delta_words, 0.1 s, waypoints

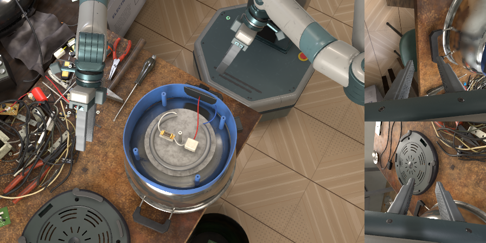R -258 1094 375, -15 72 -68, 16 69 70, 46. L 131 1160 646, -40 87 -28, -35 -43 -83, 50. Camera 1270, 0 93 37, 100 0 0

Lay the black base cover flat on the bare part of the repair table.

done
